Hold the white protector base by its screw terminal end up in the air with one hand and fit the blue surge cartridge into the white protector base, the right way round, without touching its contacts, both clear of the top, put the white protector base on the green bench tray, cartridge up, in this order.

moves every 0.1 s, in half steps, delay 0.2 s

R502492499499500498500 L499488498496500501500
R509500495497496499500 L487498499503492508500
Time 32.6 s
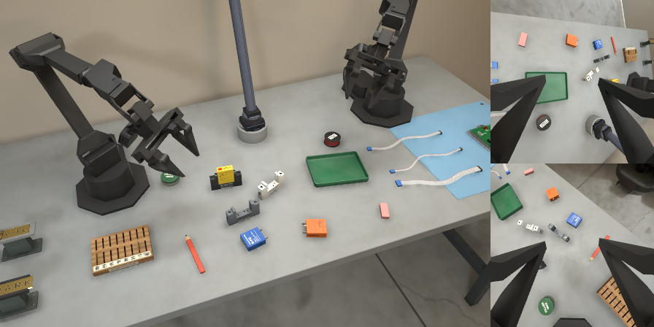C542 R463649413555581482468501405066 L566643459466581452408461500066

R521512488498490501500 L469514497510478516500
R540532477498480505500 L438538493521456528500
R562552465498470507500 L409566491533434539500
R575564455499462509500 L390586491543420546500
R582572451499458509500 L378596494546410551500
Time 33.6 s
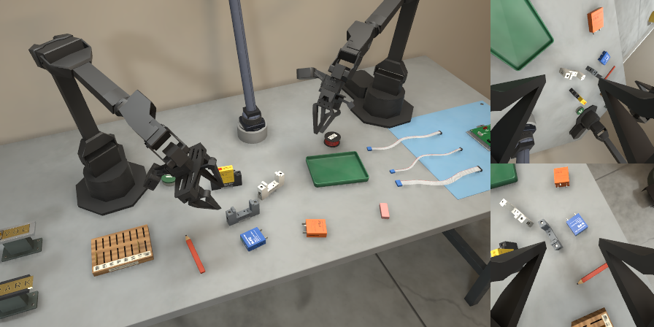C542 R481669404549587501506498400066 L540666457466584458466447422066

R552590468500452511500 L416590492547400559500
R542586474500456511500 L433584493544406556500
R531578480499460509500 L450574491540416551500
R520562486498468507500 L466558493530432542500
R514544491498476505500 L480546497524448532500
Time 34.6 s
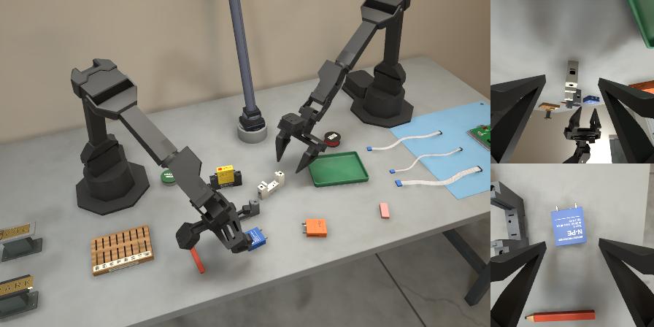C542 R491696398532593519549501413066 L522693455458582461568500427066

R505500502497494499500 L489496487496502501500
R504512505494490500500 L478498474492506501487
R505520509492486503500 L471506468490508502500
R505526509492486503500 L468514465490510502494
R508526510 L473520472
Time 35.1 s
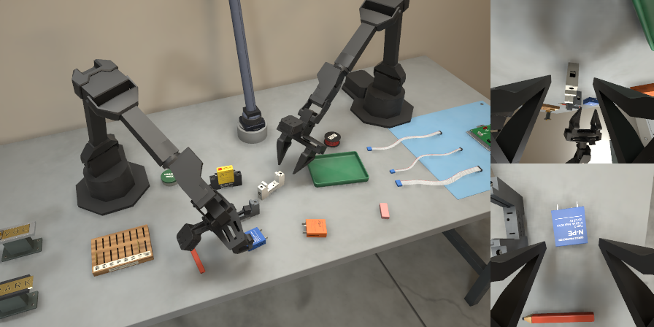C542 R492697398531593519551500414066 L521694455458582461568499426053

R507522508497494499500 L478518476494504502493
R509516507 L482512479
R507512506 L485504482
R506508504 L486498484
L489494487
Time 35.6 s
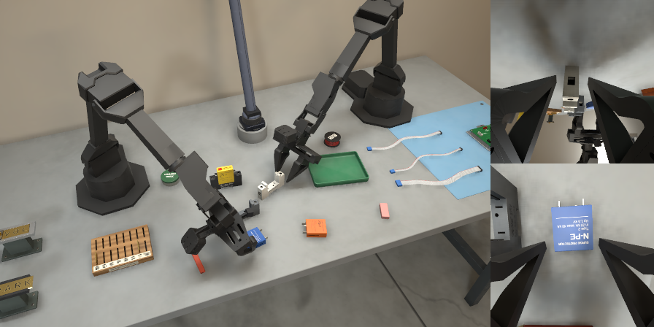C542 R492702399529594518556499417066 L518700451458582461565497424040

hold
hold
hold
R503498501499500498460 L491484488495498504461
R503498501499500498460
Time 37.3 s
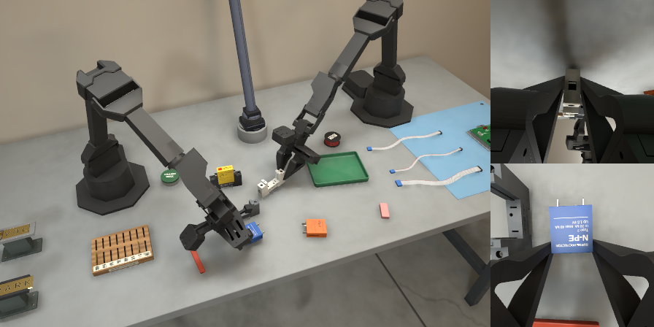C542 R491699402526594521558502418044 L518698452460585466563499422017

R477356570484462485500 L485370533557518522500
R469374578484462487500 L483384536559520521500
R465390583487462488500 L482402539560522518500
R465404585487462488500 L483426540563522515500
R467414589487462488500 L481446541565524514500
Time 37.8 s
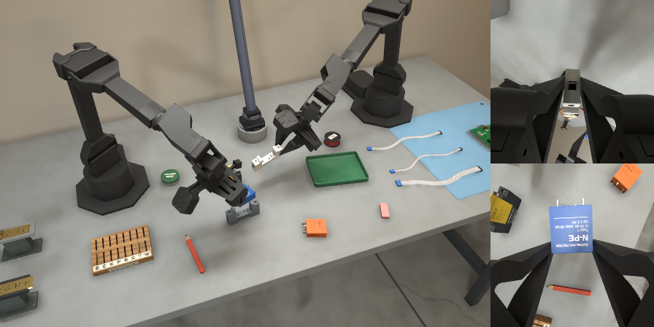C542 R487675413527594519573493432044 L516679459451587503554533422017

R469424590485462488500 L481454541565524514500
R472434591485460488500 L478460540565524514500
R476444592487460488500 L476464539565524514500
R479452593487460488500 L473470536565522514500
R486464595487462488500 L467476533565522514500
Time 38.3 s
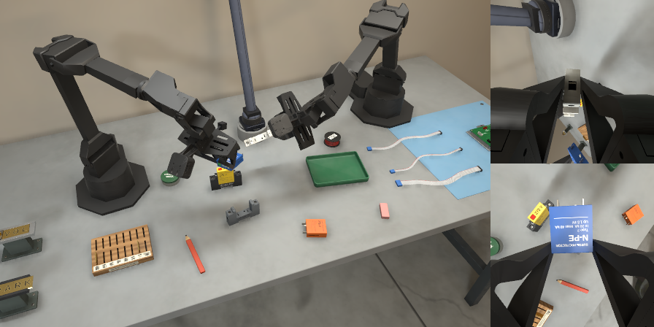C542 R481662428526595519587485453044 L513670467448572547539569438017

R494474594487462488500 L462480531562522513500
R509488588488464490500 L455488527558522513500
R521500575490470489500 L449492525549520512500
R528506558492478490500 L451496518534514511500
R528512541 L459496511
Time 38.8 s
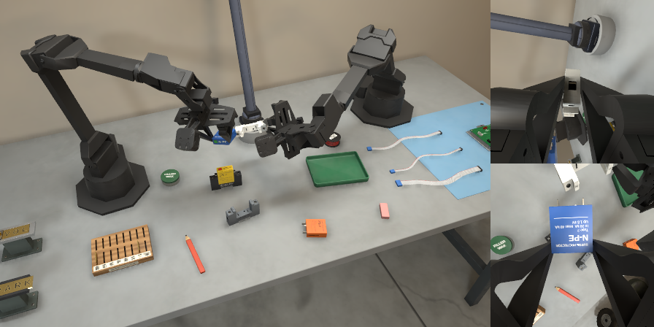C542 R479658446525595519595479477044 L507668474453540579527591470017

R522514524
hold
L492482501
hold
R506500500
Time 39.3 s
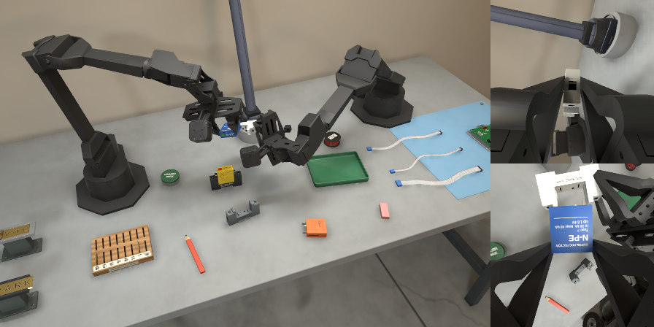C542 R483660453527595518596475487044 L500671476457526586523596483017

R514504497501494502500
R523510492501488504500
R531520486503482508500
R533526486503478509500
R528528496503480509500
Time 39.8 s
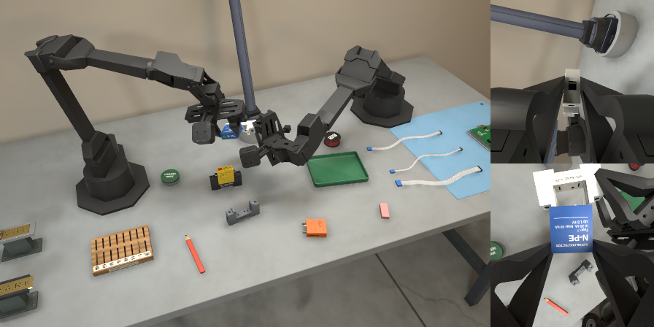C542 R484662453525595519597477490044 L500670476457526586523596483017

R521522505502484506500
R512516510501492504500
R507512512499496503500
hold
R505500507
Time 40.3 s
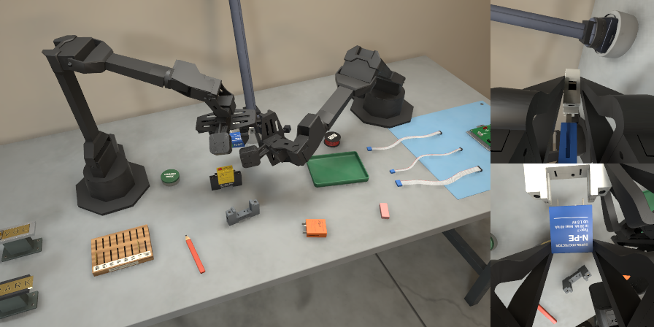C542 R487669452516596523599484501044 L500670476457526586523596483017

hold
L498482501500502504500
hold
hold
R504482505502500493500
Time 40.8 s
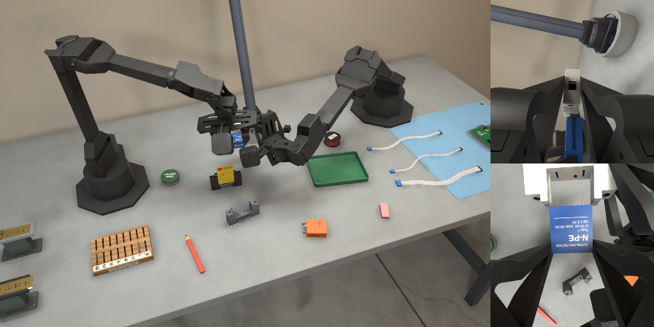C542 R487670454514596522599485502044 L500670476457526586523596483017

R503468509502500489500
R504466511501500487500
R502468512
R503472514
R501476515
hold
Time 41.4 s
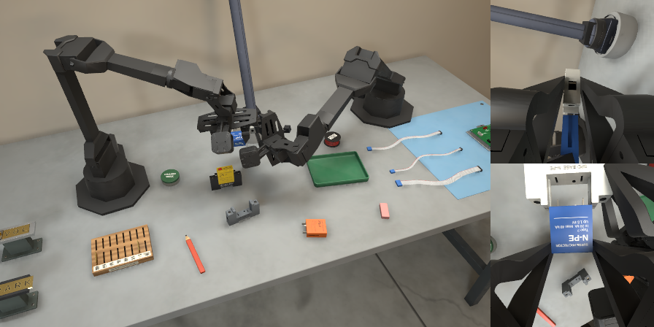C542 R488669454516596523599483502044 L500671476457525587523596483017

hold
hold
hold
R504486505502504495500
R505496502504504499500
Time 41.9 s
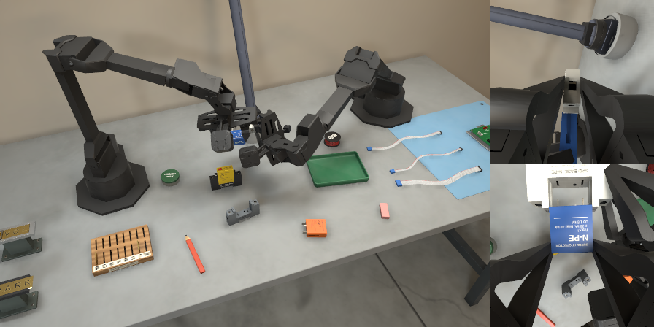C542 R488669456516596523598483502044 L500670476458525587523596483017

R505498507
R505500509
R506500511
R504500511501502497500
hold
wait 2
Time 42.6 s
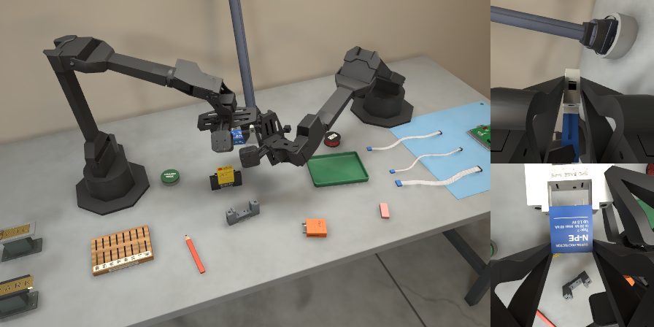C542 R488669456516596524599483501044 L500670476457525587523596484017

hold
R503498509 L496482500498502505500
R504498518
R508496527501500497500 L495482493498500505500
R511494536502500495500 L493480488496496508500
R518480542505498490500 L494472477493490509500
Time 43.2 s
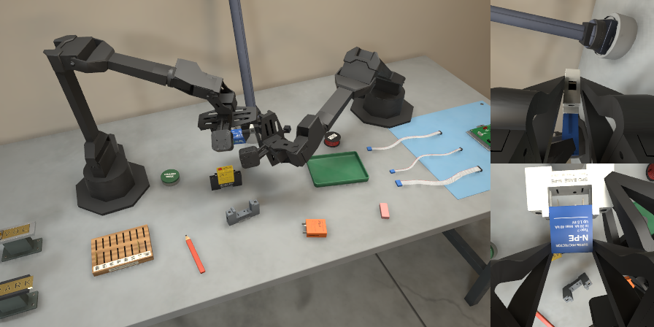C542 R488670458516596524599483501044 L500671476458525587524596484017

R524468549507498485500 L493464469490486512500
R524464549 L492462467
L492462467
hold
hold
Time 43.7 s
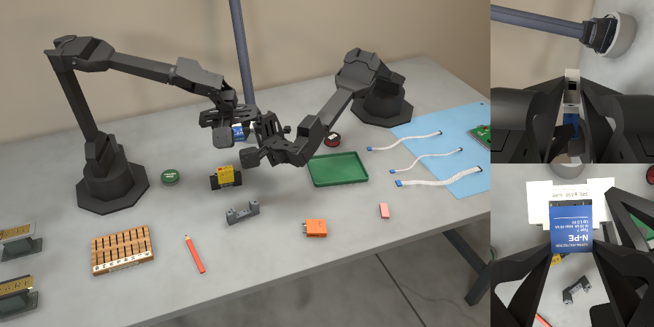C542 R488670460516596523599483501044 L500671475457526587523596483017

R515470524504498488500 L494464483493494509513
R508476505501500491500 L496466495493500509536
R507478502502500493500 L498462494482498520500
R504480488498502494500 L502464495466498529539
L505460490446492543500
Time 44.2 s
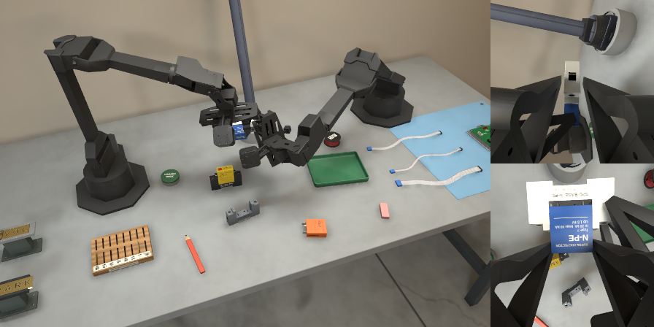C542 R489669462517596524598482502044 L500670474456527586523596482031

L507444485428488554500
R503480497 L511438483418484562500
L512438487415484563500
L514444493415484563500
L514446497415484563500
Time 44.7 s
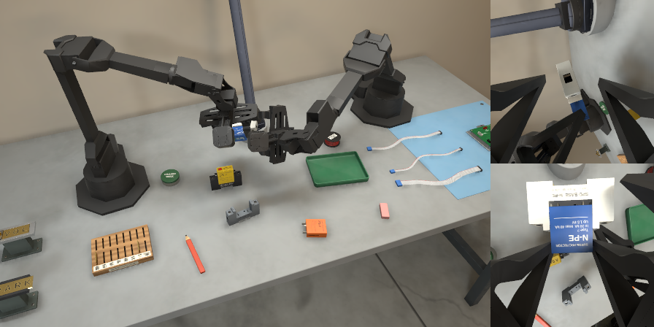C542 R489670461517596523598482501044 L501670472443541571498586449066

L511450500416482563500
L509452501417482565500
L508454504419482564500
L506458504420482561500
L504460505427482557500
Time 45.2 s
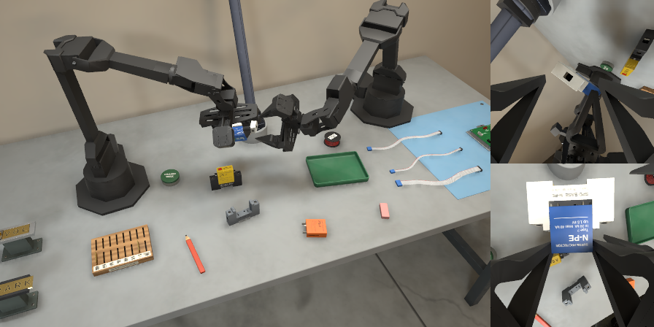C542 R489670461517596523598482501044 L502668472420544541478541412066

L502462506436484551500
L500462504449486542500
L499464503462490531500
L499464503476492522500
hold
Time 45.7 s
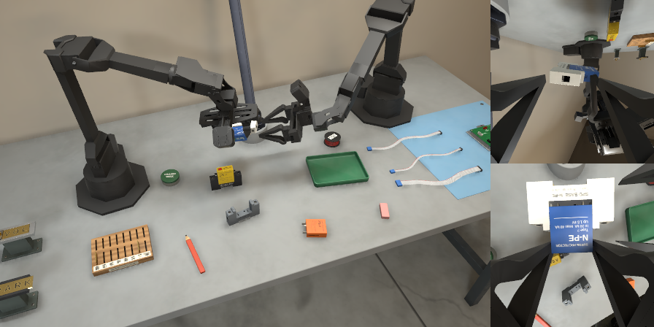C542 R489670460517596523598482501044 L503668473406529517480492402066

hold
hold
L491468510497506510500
L481474518503512514500
L469478515
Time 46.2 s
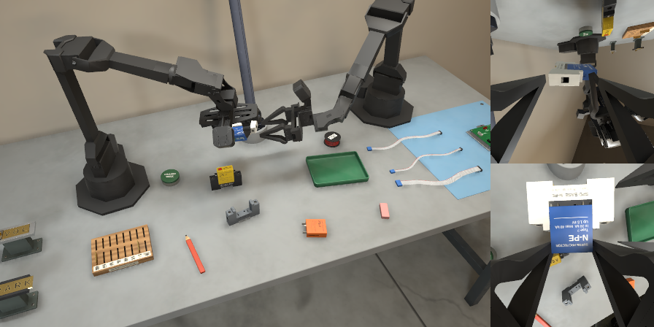C542 R489670460517596523598482501044 L503668473404525513483486402066

L462490507
L462494501500502504500
L466492500499500503490
L476490498499500503500
L483488495
